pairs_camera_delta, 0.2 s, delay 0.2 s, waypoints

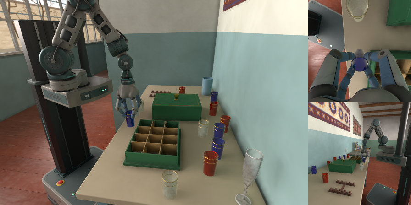R -126 53 886, 2 92 38, 60 30 -75, 41, tips 0 -30 157, 30 0 157, 0 31 158, -30 0 157. Base. Camera 481, -2 -92 -39

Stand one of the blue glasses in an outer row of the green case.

position x=+26 y=-47 z=-64 grip=-15 thumb thumb_x=+0 thumb_y=+11 thumb_z=-4 index index_x=-15 index_y=+0 index_z=-6 middle middle_x=+0 middle_y=-18 middle_z=-7 ring ring_x=+14 ring_y=+0 ring_z=-6 | base forward=+0 left=+0 turn_left=+0.0
